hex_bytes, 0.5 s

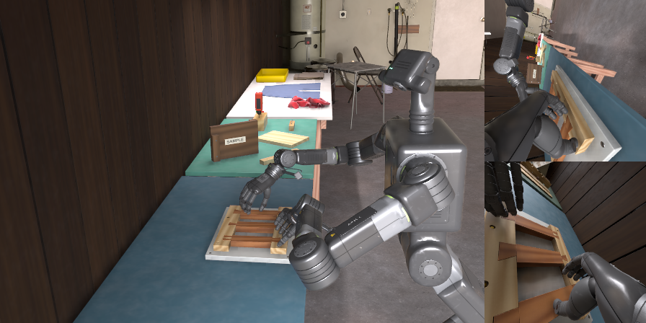R 17 781 1657, -26 97 -2, -75 -21 -63, 51, tips 14 14 124, 21 80 125, 4 80 125, -12 81 122, -28 83 110. L 103 788 1444, -56 81 17, -26 2 -97, 51, tips 15 -14 124, 19 -78 125, 4 -81 125, -13 -81 121, -27 -82 110. Base. Camera 842, -1 34 94, 100 4 0

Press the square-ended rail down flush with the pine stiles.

7C08496FD80080080074C81280580580080080080080080080080080080080080076E7FC7618008008006E480080080081F7E97FC800800800800800800800800800800800800
